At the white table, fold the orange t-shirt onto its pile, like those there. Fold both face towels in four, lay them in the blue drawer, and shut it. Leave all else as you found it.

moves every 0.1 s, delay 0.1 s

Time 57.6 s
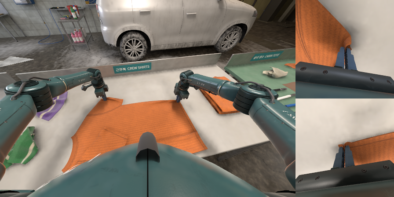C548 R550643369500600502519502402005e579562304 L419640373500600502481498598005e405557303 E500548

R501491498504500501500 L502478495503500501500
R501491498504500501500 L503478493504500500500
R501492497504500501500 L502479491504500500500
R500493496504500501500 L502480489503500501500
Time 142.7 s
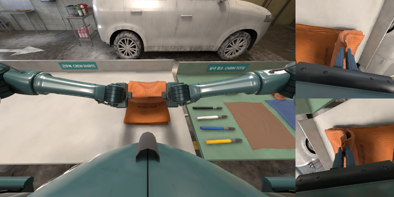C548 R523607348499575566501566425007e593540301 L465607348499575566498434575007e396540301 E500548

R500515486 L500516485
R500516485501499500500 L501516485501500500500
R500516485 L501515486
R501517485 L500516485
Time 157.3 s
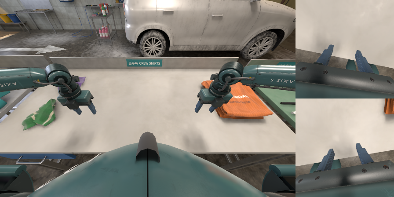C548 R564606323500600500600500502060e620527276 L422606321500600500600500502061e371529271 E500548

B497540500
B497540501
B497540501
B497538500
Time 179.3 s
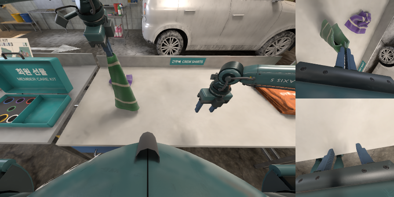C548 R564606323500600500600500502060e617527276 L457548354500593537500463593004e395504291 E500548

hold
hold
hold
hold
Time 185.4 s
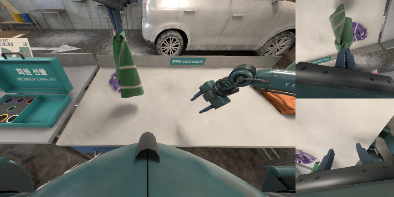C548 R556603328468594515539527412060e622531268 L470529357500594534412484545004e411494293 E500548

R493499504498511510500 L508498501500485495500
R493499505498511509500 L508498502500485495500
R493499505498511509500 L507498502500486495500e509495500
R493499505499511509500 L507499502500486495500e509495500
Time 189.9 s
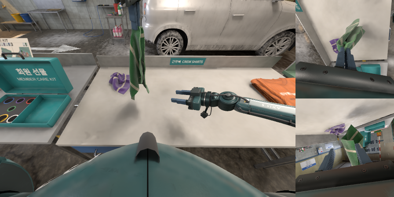C548 R529599341421537549447500415053e622552265 L485527359500596527450524417004e429489294 E500548

R481498492502510502500
R479498494502511502496e491500517
R479499496502512502500e489505519
R480501499501512502500e486508522
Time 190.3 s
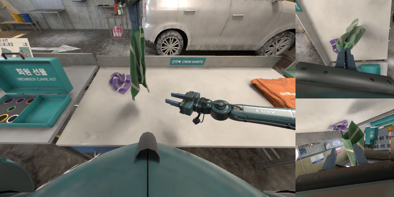C548 R521598338428533561435500424044e620550270 L485527359500596527450524417004e429489294 E500548

R480500503502512502500e484510524
R480500505502512502500
R480500507502512502500
R481500509502511501496
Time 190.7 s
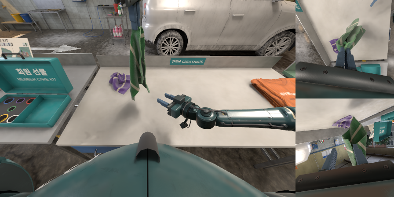C548 R512598339439529574423500437044e613555281 L485527359500596527450524417004e429489294 E500548

R482500510502511501500
R484501511502510501500
R487501510502508501500
R491500509501506501500
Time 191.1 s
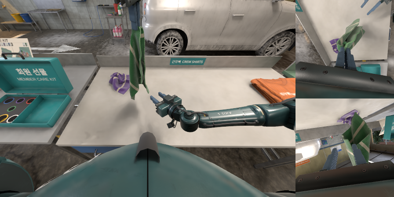C548 R504598343451526584414500450040e602561290 L485527359500596527450524417004e429489294 E500548

R495500505
hold
R500500500500500500500
hold
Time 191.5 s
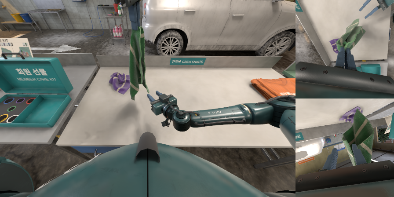C548 R502598345456524586411500454040e598564293 L485527359500596527450524417004e429489294 E500548

hold
hold
hold
hold
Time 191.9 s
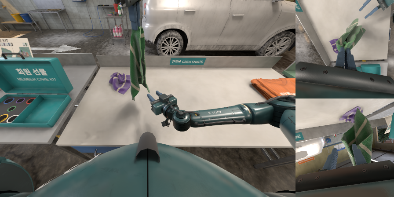C548 R502598345456524586411500455040e598564293 L485527359500596527450524417004e429489294 E500548

R499501502
R498501506
R497502509
R496502511500500500497
R495503513
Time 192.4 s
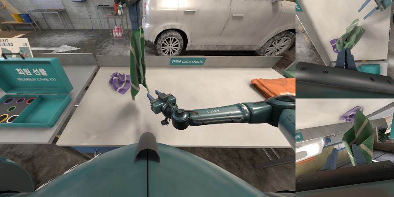C548 R501599348456524586411500454040e597564294 L485527359500596527450524417004e429489294 E500548

R495503515
R495503515
R495503515
R495503513
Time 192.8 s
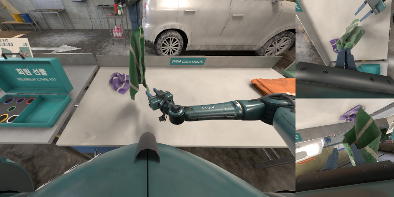C548 R499600354456524586411500454037e594564296 L485527359500596527450524417004e429489294 E500548

R495502512e493497506
R496502510
R497502507
R499501503
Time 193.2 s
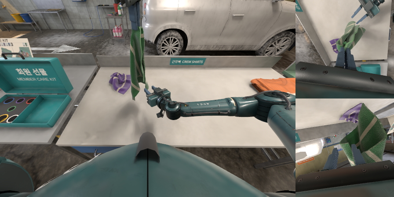C548 R497601359456524586411500454037e590564298 L485527359500596527450524417004e429489294 E500548

hold
hold
hold
hold
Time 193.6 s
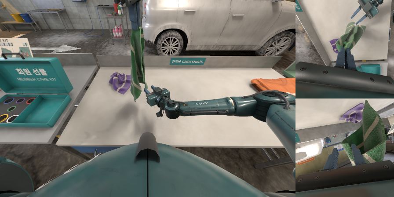C548 R497602360456524586411500454037e590564298 L485527359500596527450524417004e429489294 E500548

hold
hold
hold
hold
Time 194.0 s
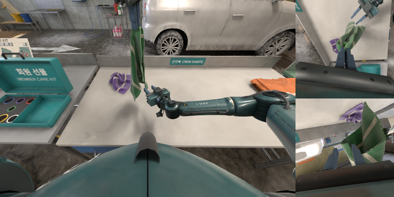C548 R497602360456524586411500454037e590564298 L485527359500596527450524417004e429489294 E500548

hold
hold
hold
hold
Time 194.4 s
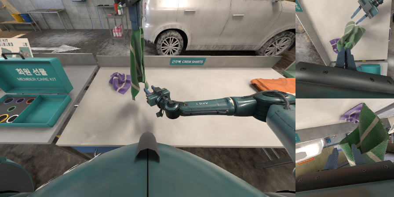C548 R497602360456524586411500454037e590564298 L485527359500596527450524417004e429489294 E500548

hold
R500500500500500500477
hold
hold
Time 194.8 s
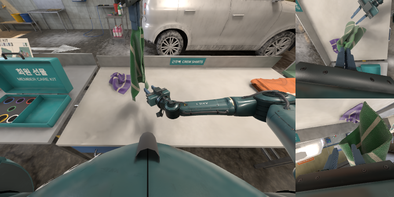C548 R497602360456524586411500454032e590564298 L485527359500596527450524417004e429489294 E500548

hold
R500500500500500500485
hold
hold
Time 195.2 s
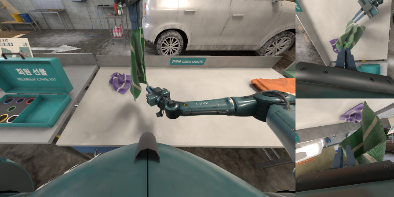C548 R497602360456524586411500454006e590564298 L485527359500596527450524417004e429489294 E500548

hold
hold
hold
hold
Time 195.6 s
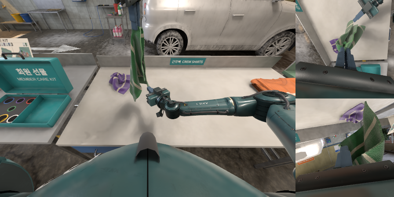C548 R497602360456524586411500454000e590564298 L485527359500596527450524417004e429489294 E500548

hold
hold
hold
hold
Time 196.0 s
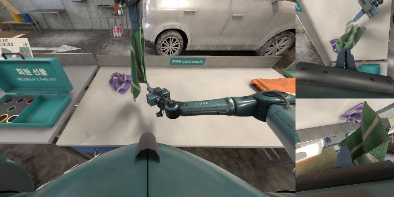C548 R497602360456524586411500454000e590564298 L485527359500596527450524417004e429489294 E500548

hold
hold
R500500500500500500510
R500500500500500500509
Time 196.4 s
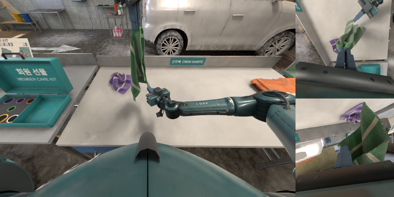C548 R497602360456524586411500454000e590564298 L485527359500596527450524417004e429489294 E500548

hold
hold
R500500500500500500514
R500500501
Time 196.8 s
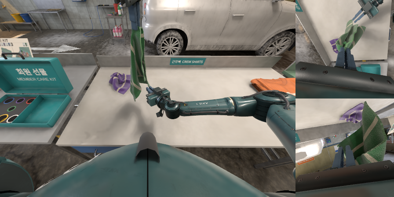C548 R497602360456524586411500454009e590564298 L485527359500596527450524417004e429489294 E500548

hold
hold
R500500500500500500514
R500500501
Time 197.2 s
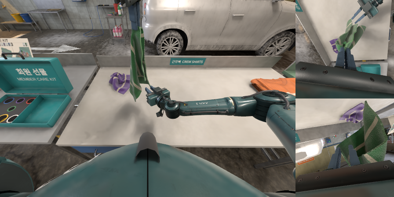C548 R497602360456524586411500454026e590564298 L485527359500596527450524417004e429489294 E500548

R500500502
R500500505
R499500508
R499500510
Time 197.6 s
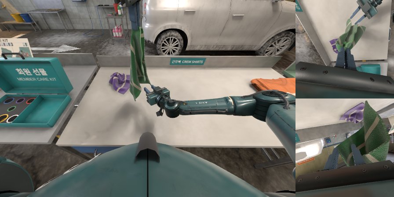C548 R497602362456525586411500454036e590563298 L485527359500596527450524417004e429489294 E500548

R499501511
R499501510
R499501509
R500500505
